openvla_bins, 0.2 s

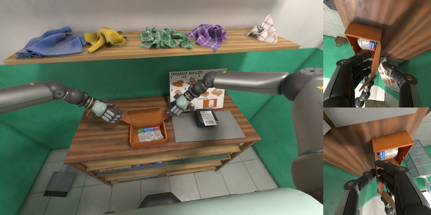R 43 27 723, -66 57 49, 4 68 -73, 0, tips 0 -9 145, 23 5 145, 0 7 146, -23 8 147. L -245 42 679, 67 41 61, -25 -66 71, 26, tips 0 22 145, 23 -21 146, 0 -22 146, -23 -21 147. Base. Head -7 48. Camera 1508, 0 -67 -75

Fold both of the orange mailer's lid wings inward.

128 128 128 128 128 128 0 128 128 128 128 128 128 128 128 128 128 128 128 138 134 137 128 128 129 53 128 128 128 128 128 128 128 128 128 128 128 128 128 128 128 128 128
